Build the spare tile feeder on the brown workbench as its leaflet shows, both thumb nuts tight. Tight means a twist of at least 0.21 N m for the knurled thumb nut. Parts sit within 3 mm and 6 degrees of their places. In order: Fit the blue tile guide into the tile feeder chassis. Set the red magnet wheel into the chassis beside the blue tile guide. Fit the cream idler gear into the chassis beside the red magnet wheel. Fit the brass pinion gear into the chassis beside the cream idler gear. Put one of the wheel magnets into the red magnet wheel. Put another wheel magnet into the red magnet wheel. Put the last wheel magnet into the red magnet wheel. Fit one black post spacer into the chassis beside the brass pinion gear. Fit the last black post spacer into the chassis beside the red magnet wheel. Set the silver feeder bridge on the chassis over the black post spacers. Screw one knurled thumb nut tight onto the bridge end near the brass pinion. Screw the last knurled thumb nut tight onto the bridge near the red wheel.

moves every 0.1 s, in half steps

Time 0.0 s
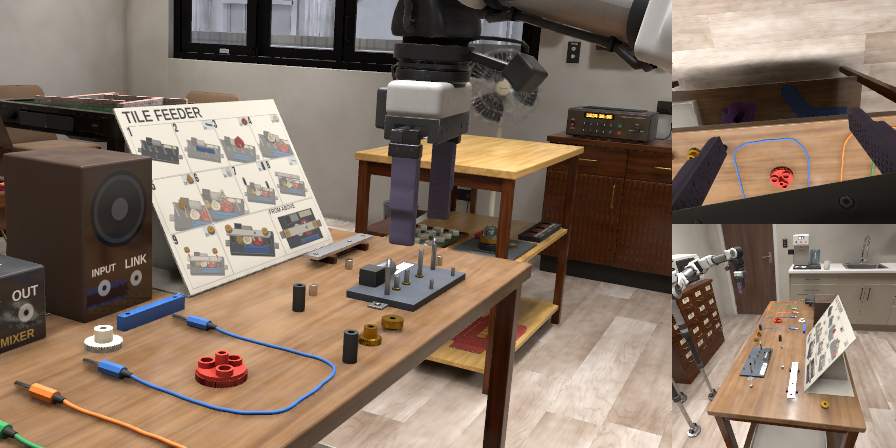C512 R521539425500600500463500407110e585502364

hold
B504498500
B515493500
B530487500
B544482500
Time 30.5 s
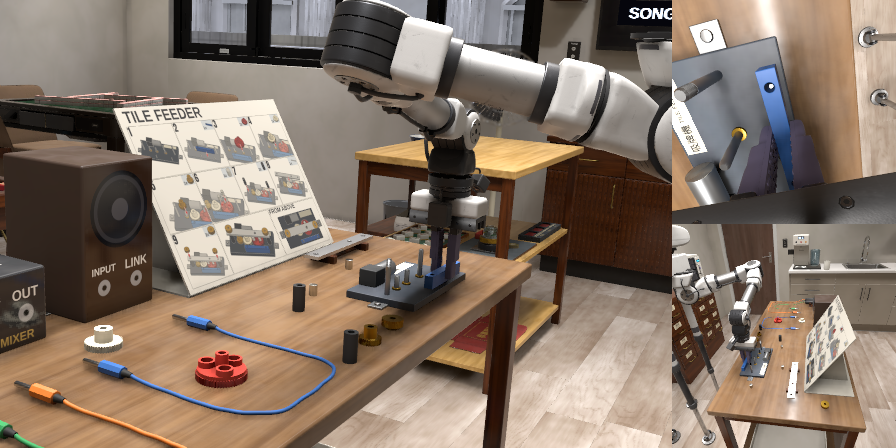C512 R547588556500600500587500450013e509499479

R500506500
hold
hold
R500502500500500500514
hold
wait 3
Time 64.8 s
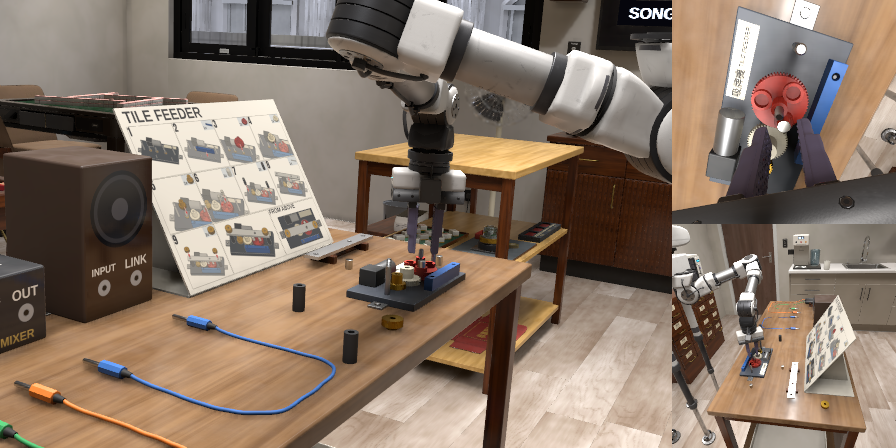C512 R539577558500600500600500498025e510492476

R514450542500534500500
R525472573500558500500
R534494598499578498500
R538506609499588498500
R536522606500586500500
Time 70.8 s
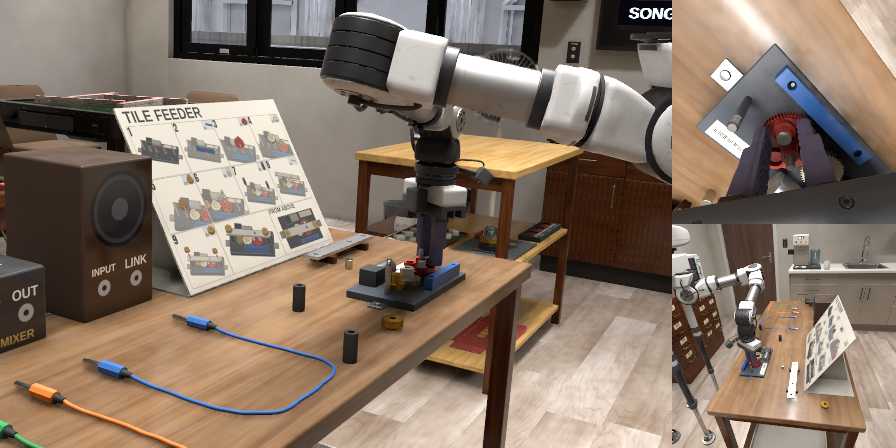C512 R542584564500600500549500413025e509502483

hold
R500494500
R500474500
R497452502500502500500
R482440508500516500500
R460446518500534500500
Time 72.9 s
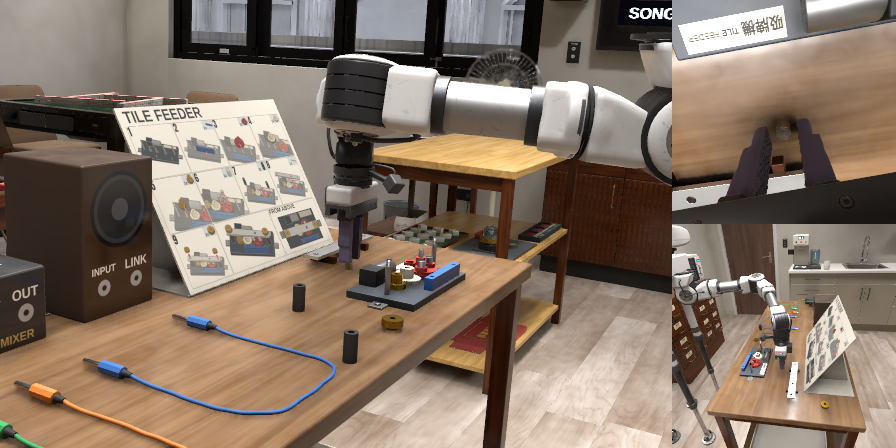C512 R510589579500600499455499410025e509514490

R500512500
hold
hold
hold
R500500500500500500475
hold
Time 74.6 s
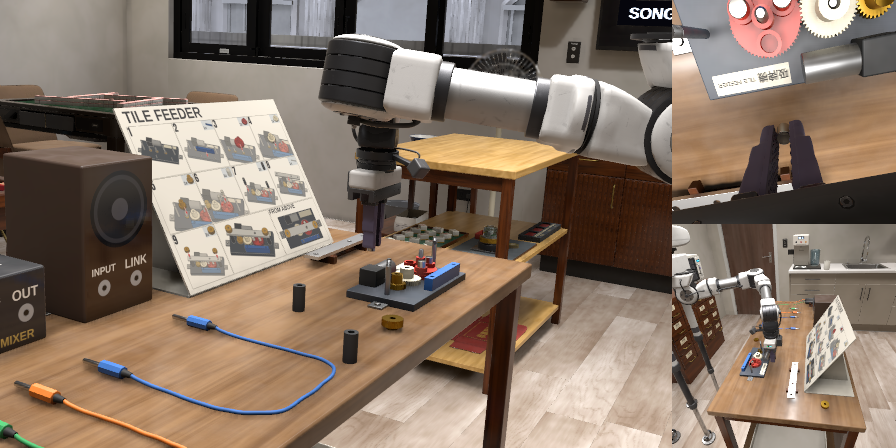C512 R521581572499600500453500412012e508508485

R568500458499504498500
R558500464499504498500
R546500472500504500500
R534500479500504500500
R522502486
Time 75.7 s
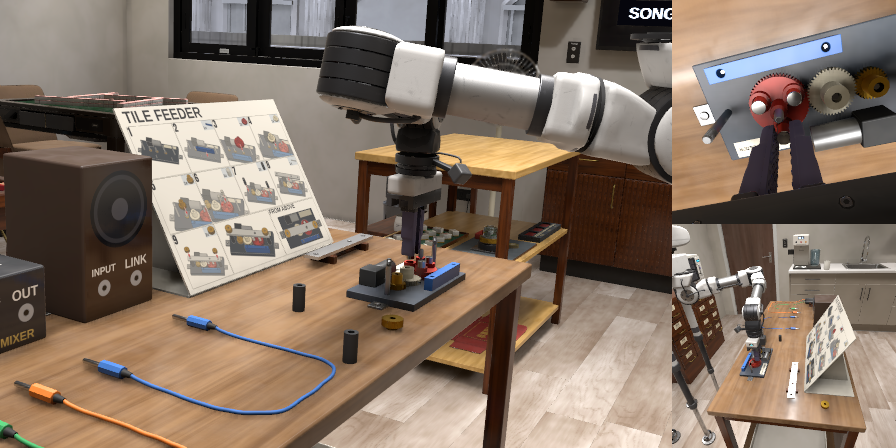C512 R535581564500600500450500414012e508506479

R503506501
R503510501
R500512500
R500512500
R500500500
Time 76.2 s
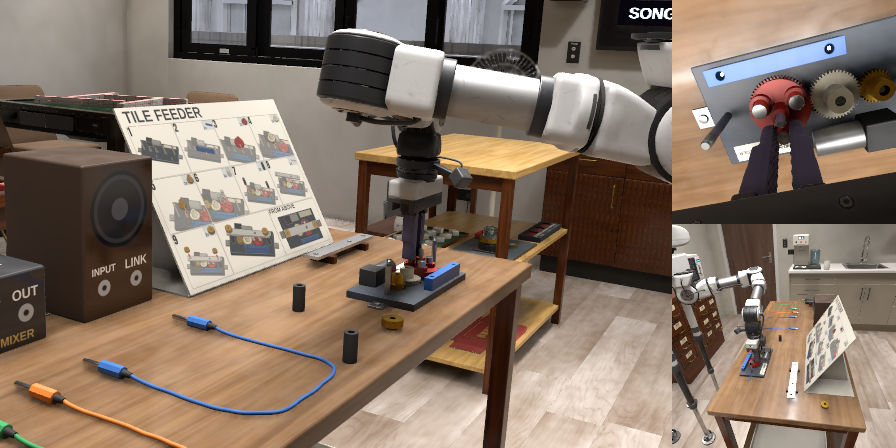C512 R535582564500600500450500414012e508507480

hold
hold
hold
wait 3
R500498500
R499496498
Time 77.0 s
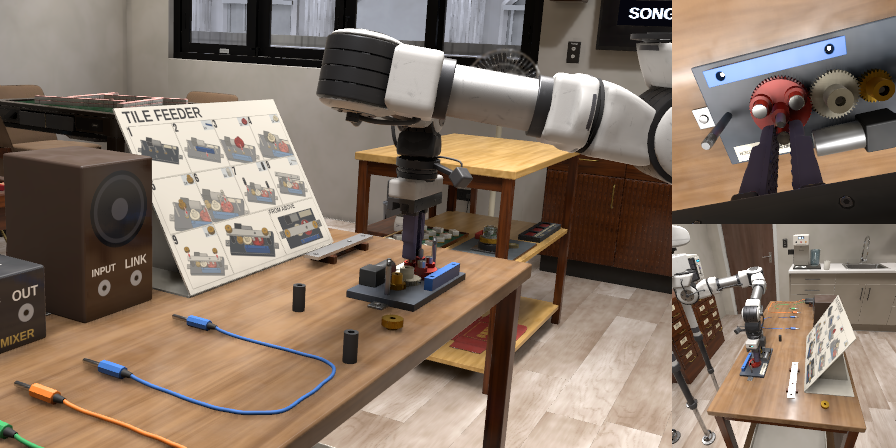C512 R535582564500600500450500414012e508506480

R497496499
R496498500
hold
R500504500
R500508500
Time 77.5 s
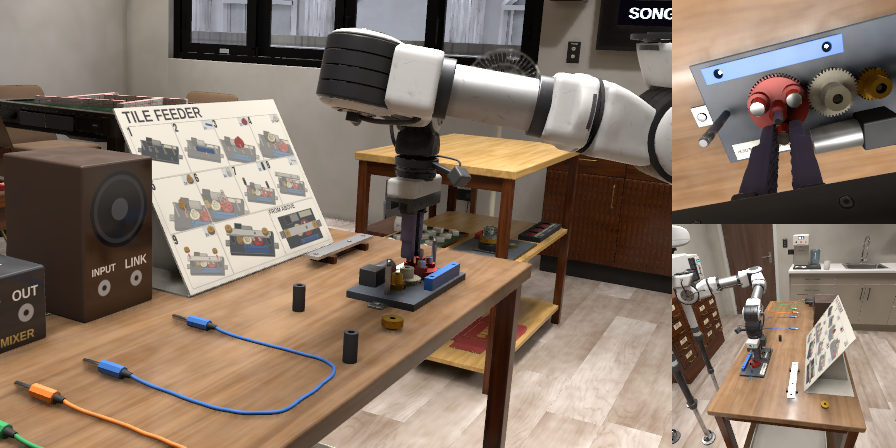C512 R535582564500600500450500414012e508506479

R500510500
R500510500
R500508500
hold
hold
R500500500500500500518
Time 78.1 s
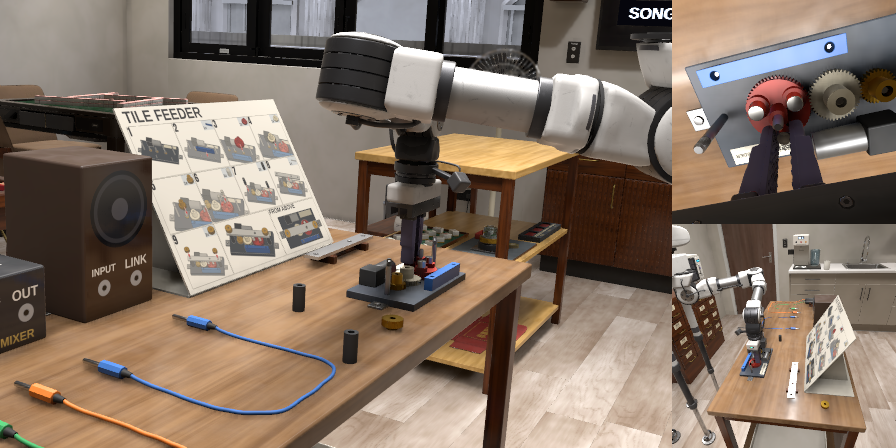C512 R535584564500600500450500414012e508507479

hold
hold
hold
hold
hold
hold
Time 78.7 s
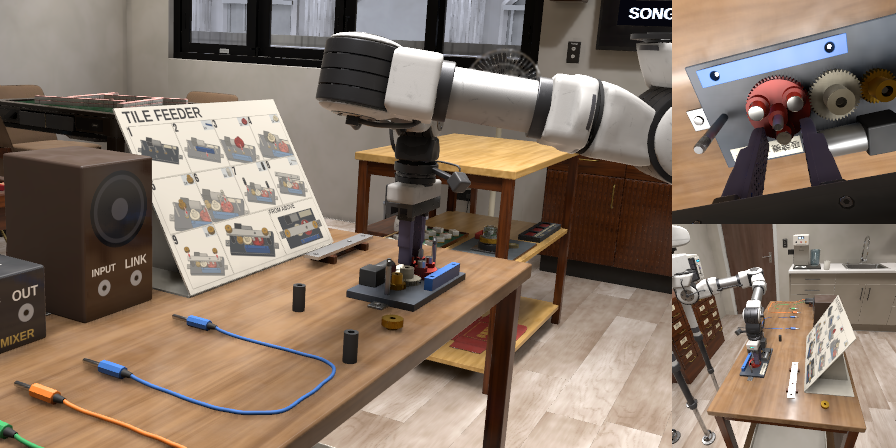C512 R535584564500600500450500414030e508507479

R500484500
R500460500
R497436486
R491426468
R480444435500498500500
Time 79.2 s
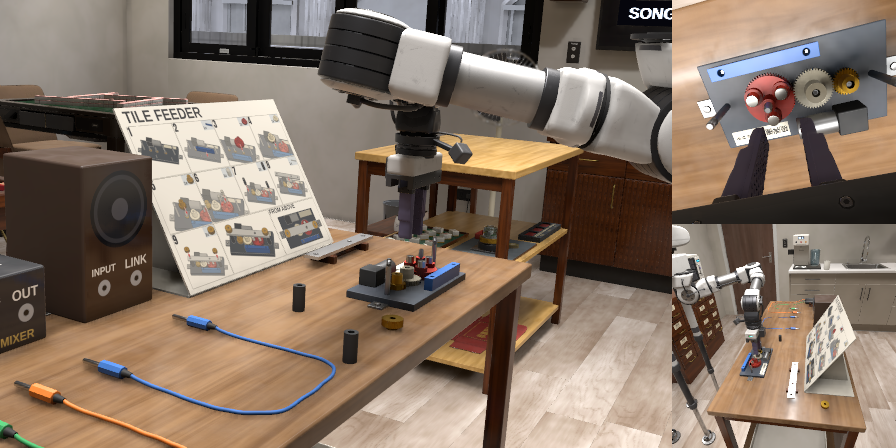C512 R533571560500600500450500414030e508501475

R472474404
R466494381500498500500
R463500376500496500500
R463500376
R465500375
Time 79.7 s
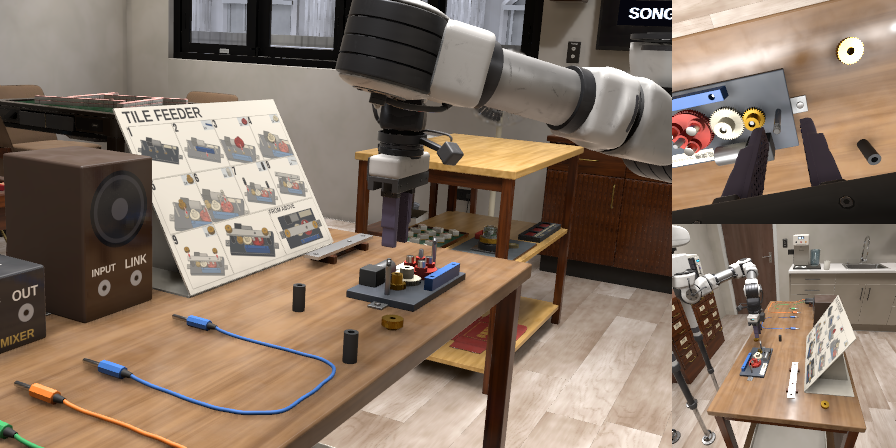C512 R524569529500600501452500412030e513499443

R465500375497498499500
R463500376497496499500
R463500376
R464502373500496500500
R465516375
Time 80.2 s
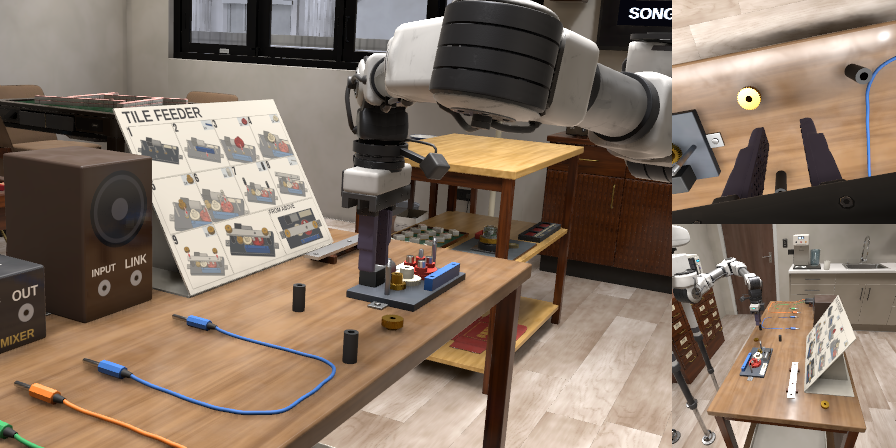C512 R515569496500600501454501411030e532500411

R464538378
R470550400497498499500
R479550429
R489534463
R497514486
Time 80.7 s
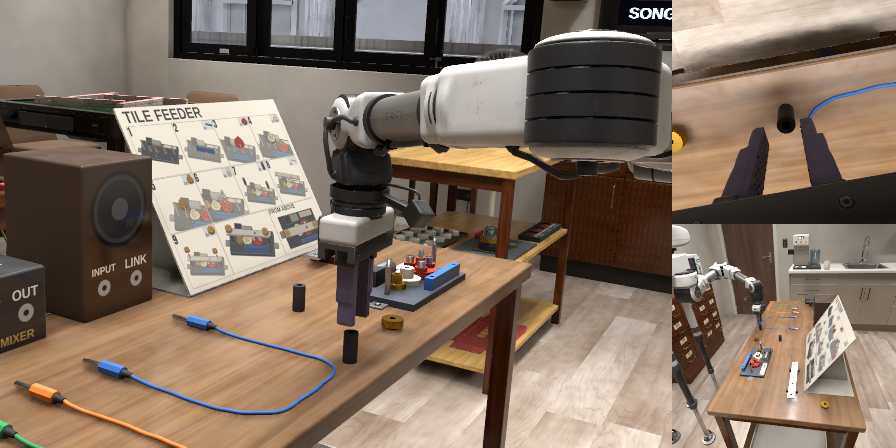C512 R509580477500600500455500411030e547506396

R499502498
hold
hold
R500508500
R497520499
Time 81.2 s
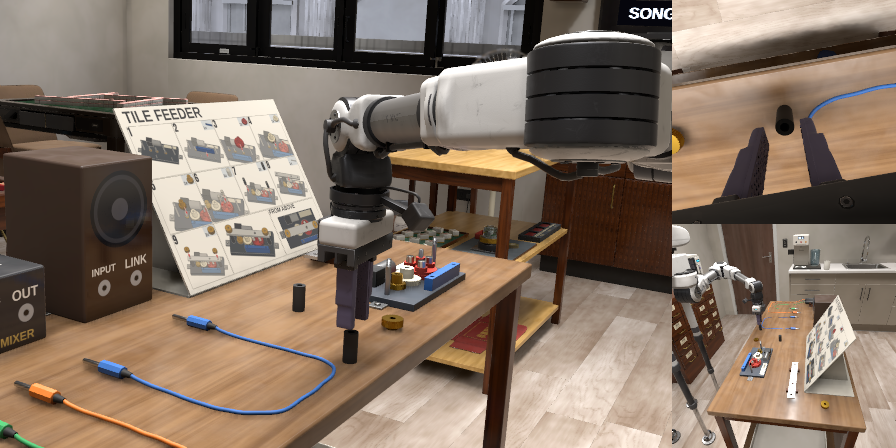C512 R509581477500600500455500411030e547506396

R497528499
R498530501
R500524500
R500516500
R500508500
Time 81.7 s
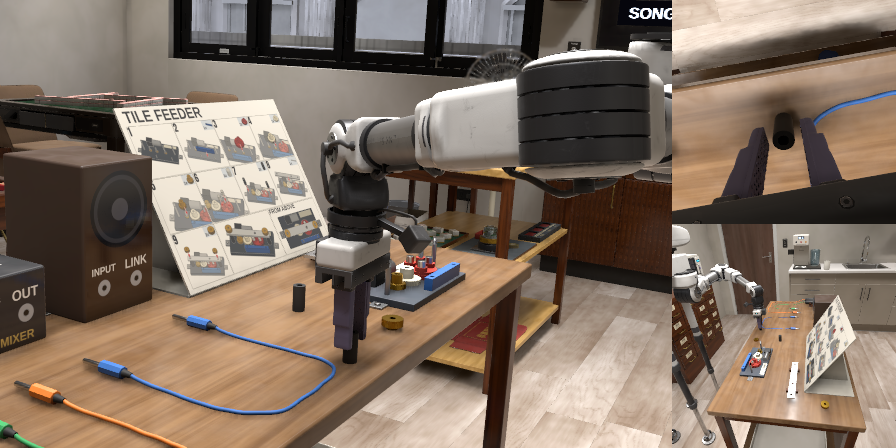C512 R509587477500600500455500411030e546510397

hold
hold
R500500500500500500470
hold
hold
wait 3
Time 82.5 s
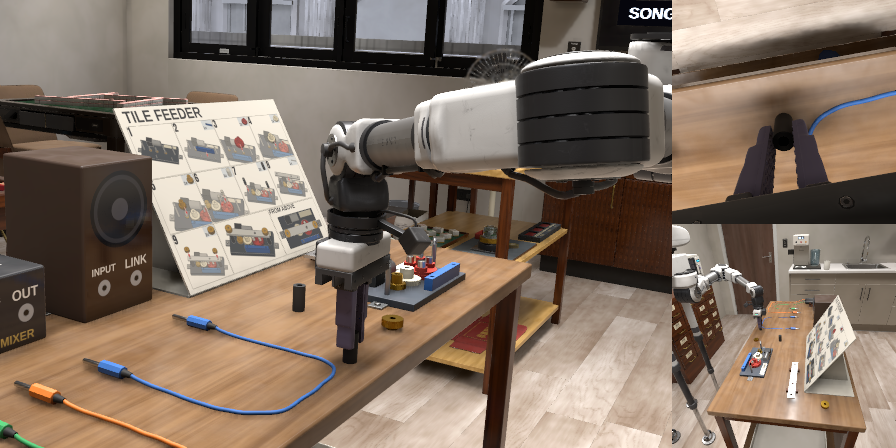C512 R509587477500600500455500411017e546510397

hold
R500482500500498500500
R501458502
R505432522501484502500
R513416552500462500500
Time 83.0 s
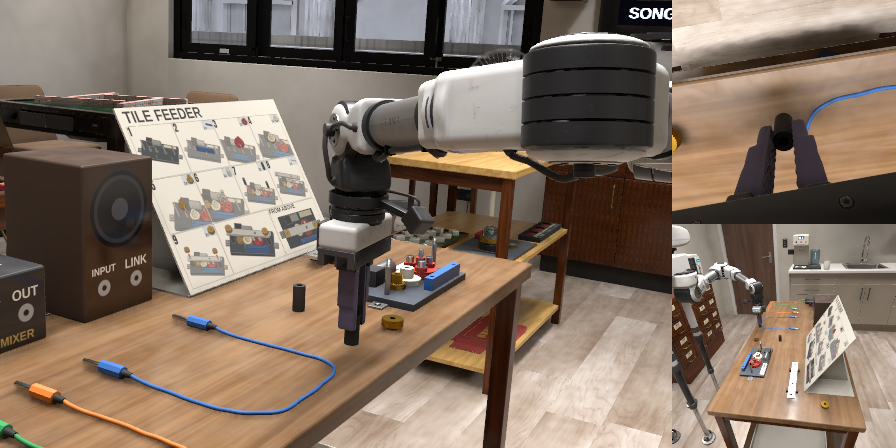C512 R509579479500600500459500409016e546506397

R521428584500438500500
R527458611500420500500
R532482624500410500500
R532494628502406499500
R532500628503406501500
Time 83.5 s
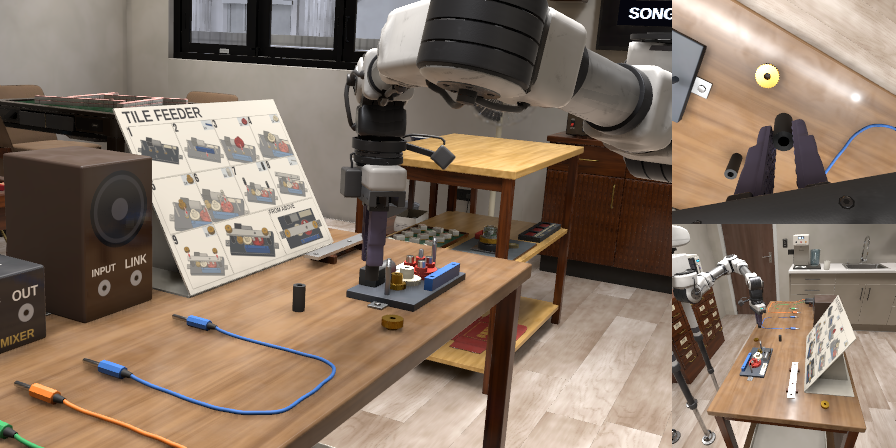C512 R516569506500600499528499404016e527495418

R531500627501406502500
R529500619501412502500
R524500606503422501500
R517500573503444501500
R510500538502470499500
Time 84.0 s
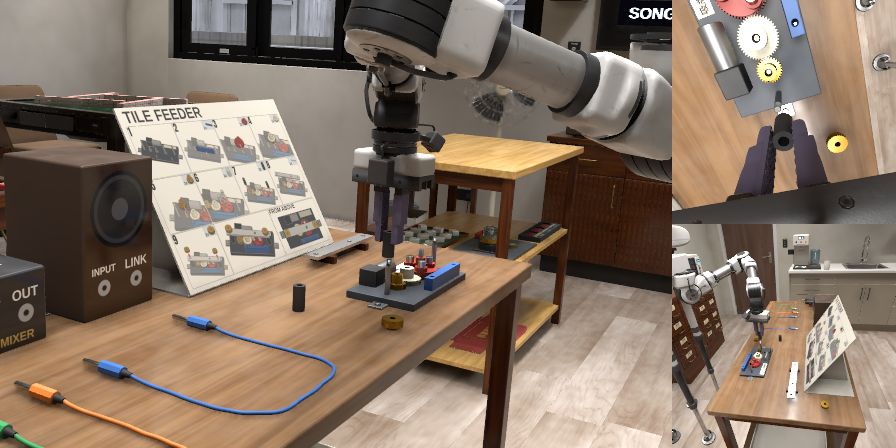C512 R523569534500600499584500446016e515490446

R502500512
R499500503500498500500
hold
hold
R500504500
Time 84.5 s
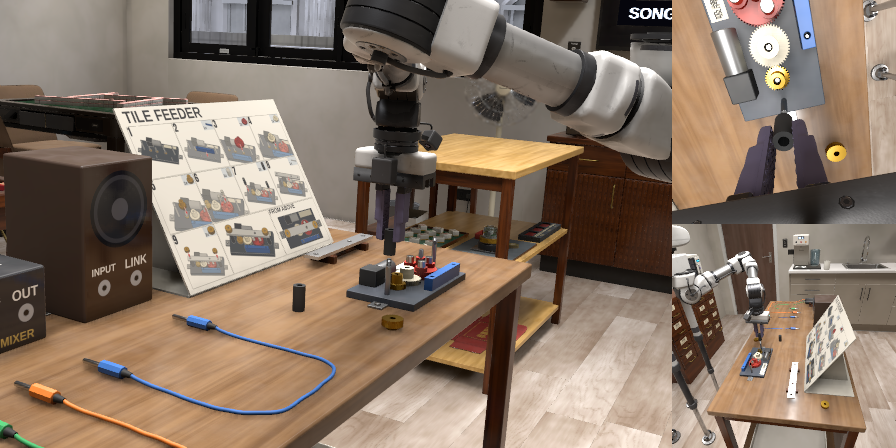C512 R524569536500600500586500450016e514490448

R500506500
R500508500
R500512500
R500518500
R500526500
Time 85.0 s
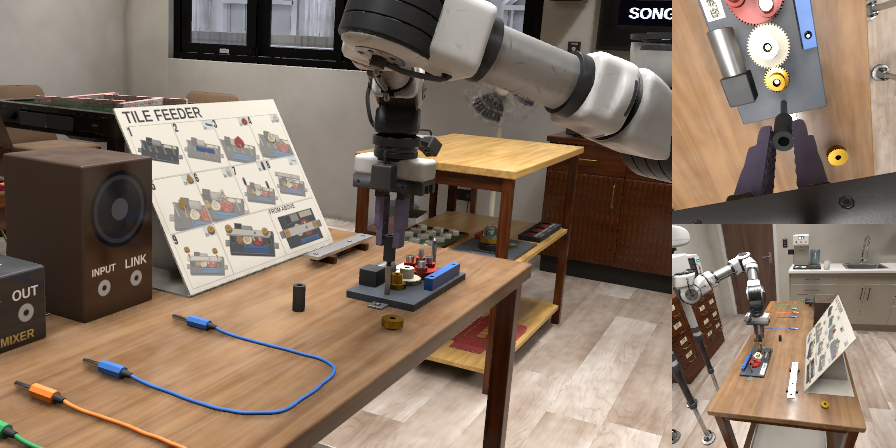C512 R524571536500600499586500450016e514491449

R500536500
R500546500
R500546500
R498542501
R500528500
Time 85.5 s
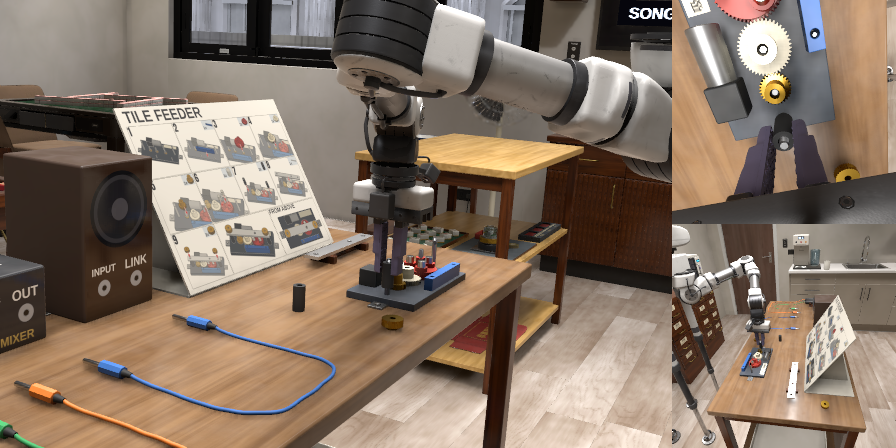C512 R524582536500600499586500449016e512496450

R500516500
hold
hold
hold
R500500500500498500514
hold
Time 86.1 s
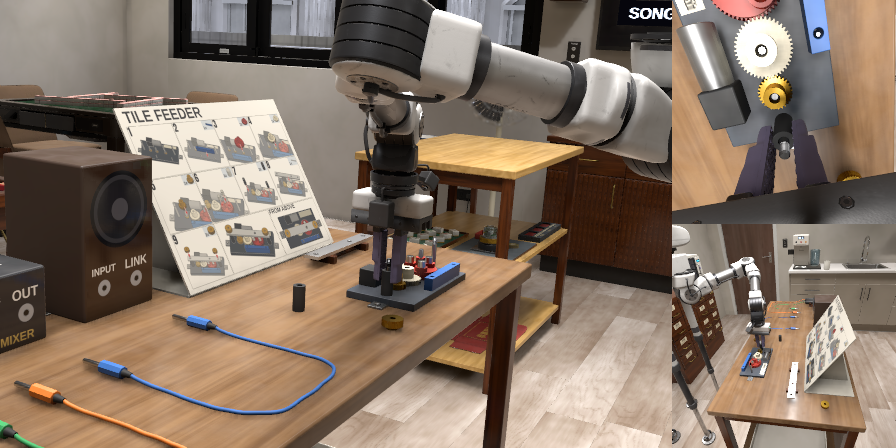C512 R524584536500600500587500450016e511497451

hold
hold
hold
hold
R500488500
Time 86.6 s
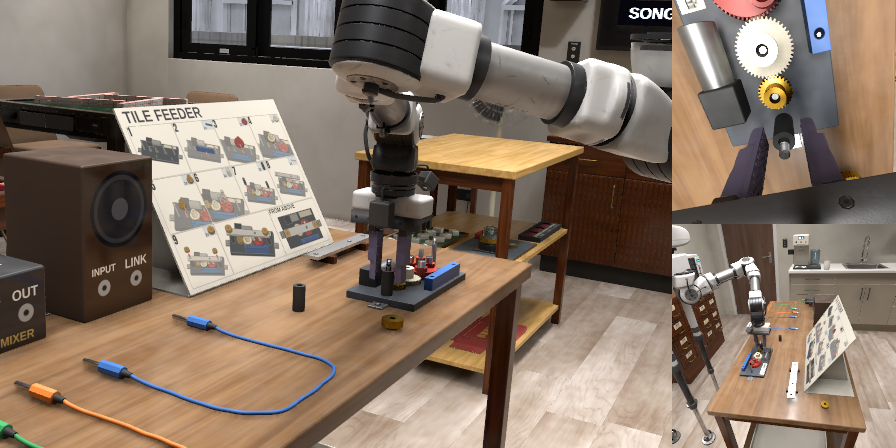C512 R524584536500600500587500450030e511497451

R500466500
R497446499
R495440498
R475452489500502500500
R446476477
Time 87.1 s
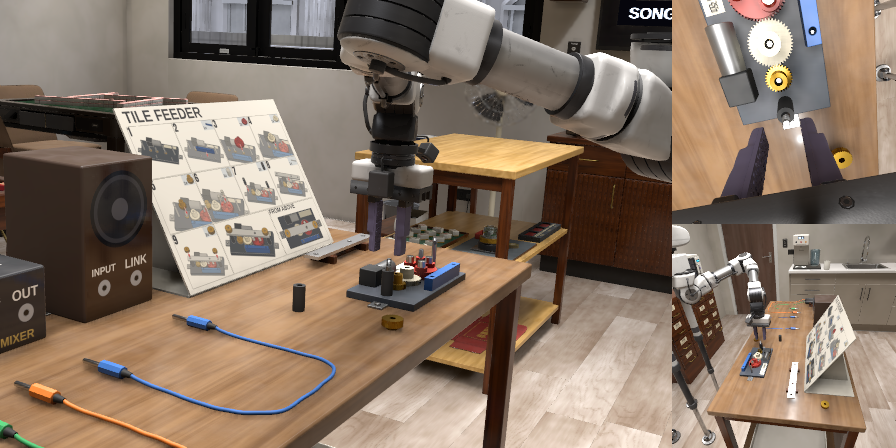C512 R522572535500600500586500450030e514491448

R416496464
R395502455500502500500
R390508454
R399520458500502500500
R425532468
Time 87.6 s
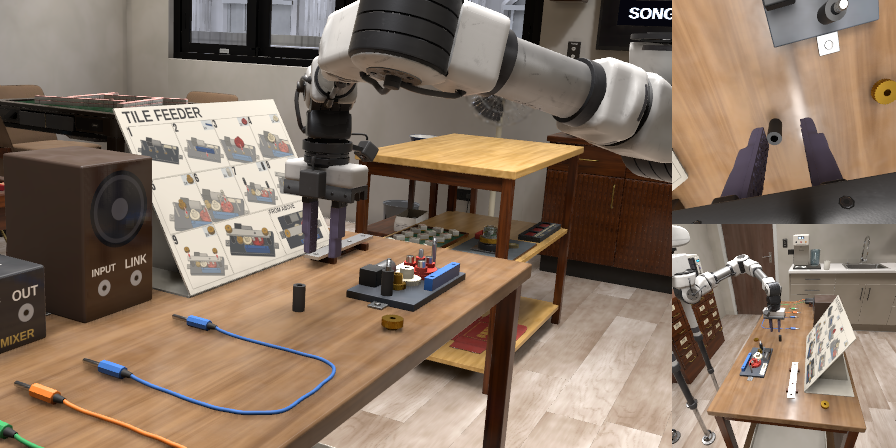C512 R496573525500600500586500448030e516495438

R458542482
R484534493
R497518499
hold
hold
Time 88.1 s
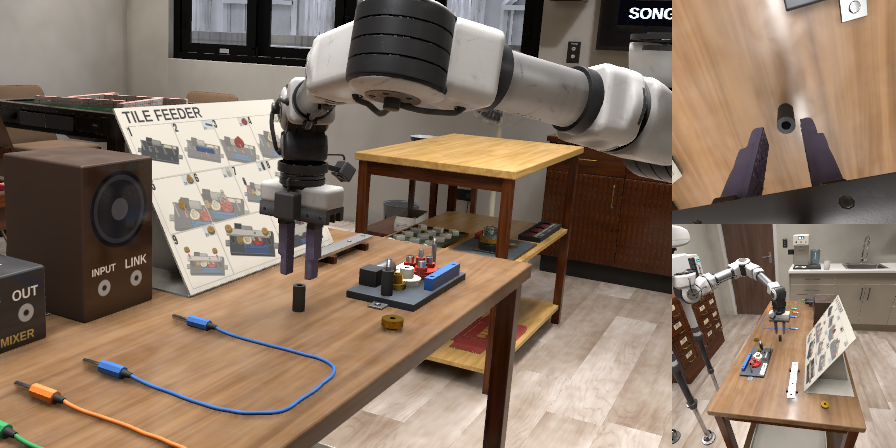C512 R491580522500600500585500448030e515499437

hold
R502512499
R502524499
R502532499
R502528499
R500520500
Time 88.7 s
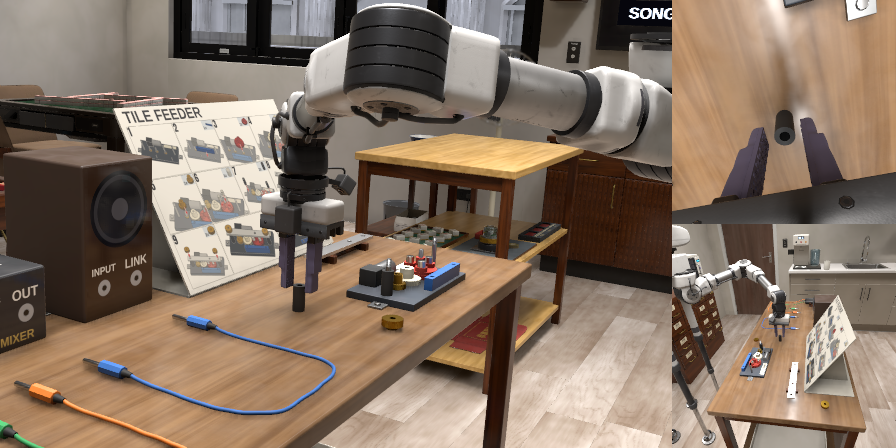C512 R491585522500600500585500448030e514502438

R500512500
R500506500
hold
hold
R500500500500500500470
hold
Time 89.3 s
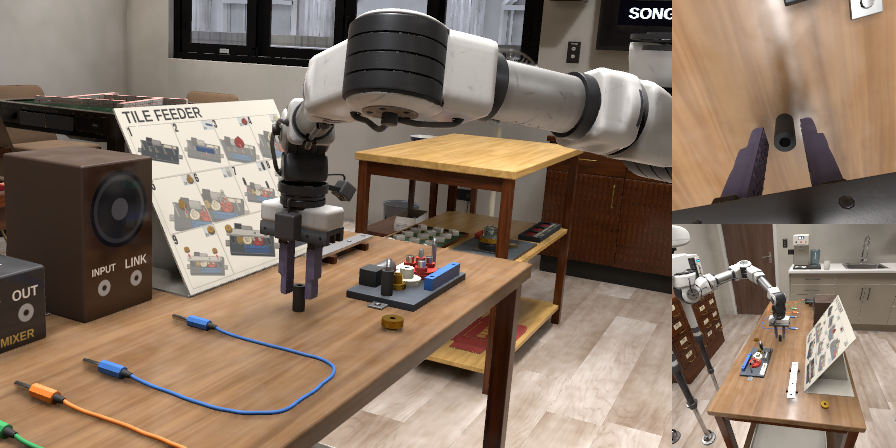C512 R491587522500600500585500448030e514503438

hold
hold
hold
hold
R500496500
R501474502
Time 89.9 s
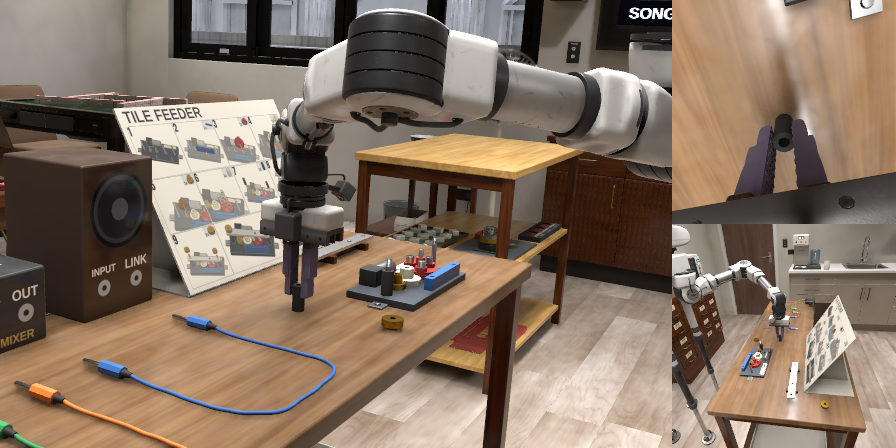C512 R491587522500600500585500448016e514503438

R507448505
R527424524
R549414548
R573434574
R590466588
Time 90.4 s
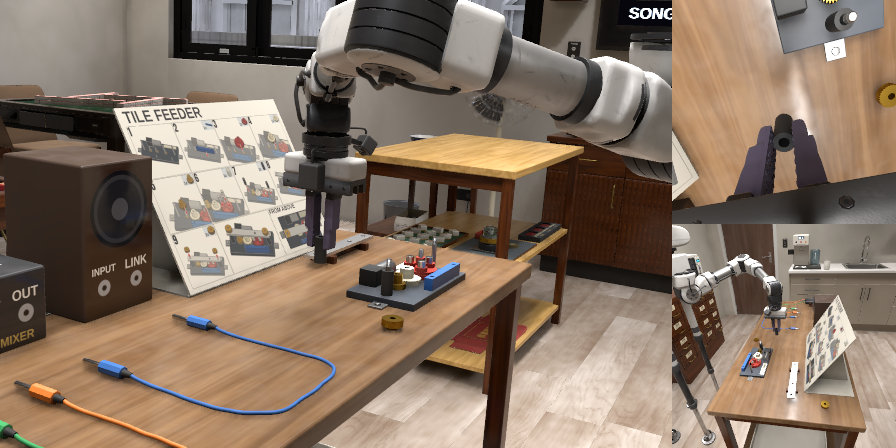C512 R501570531500600500586500448016e514493443

R597490593
R598498594500498500500
R598500594
R598500594
R593500590
